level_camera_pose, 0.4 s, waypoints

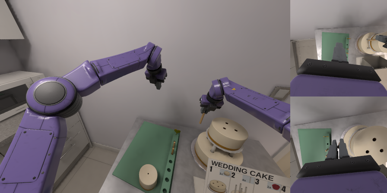R 353 386 494, 8 92 38, 97 0 -22, 11. L 77 244 534, 25 87 43, 87 0 -50, 0. Base. Camera 720, 0 50 87, 100 0 0
R588596373508592538597500478011 L519561384525587543587500450000 B500500500

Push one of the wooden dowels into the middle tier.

R610580369513592537595500468000
